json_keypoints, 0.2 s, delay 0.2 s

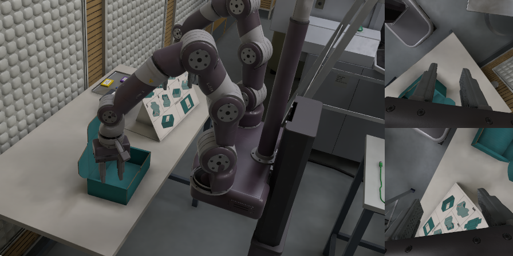R 353 -259 336, 0 0 -100, 77 64 0, 94. L 327 309 312, -1 0 -100, 76 65 -1, 40. Base. Camera -129 1136 1125, 23 -80 -55, -93 -34 11
{"right": {"points": [353.2, -259.5, 456.1, 309.7, -295.9, 336.0, 397.0, -222.9, 336.2]}, "left": {"points": [328.4, 309.6, 432.0, 349.7, 328.7, 311.7, 304.3, 289.8, 312.4]}, "base": [0.0, 0.0, 0.000]}

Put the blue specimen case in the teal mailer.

{"right": {"points": [353.1, -260.1, 456.1, 309.7, -296.6, 336.1, 397.0, -223.7, 336.2]}, "left": {"points": [329.1, 308.8, 432.2, 350.4, 327.9, 311.9, 304.9, 288.9, 312.5]}, "base": [2.0, -50.9, 0.088]}
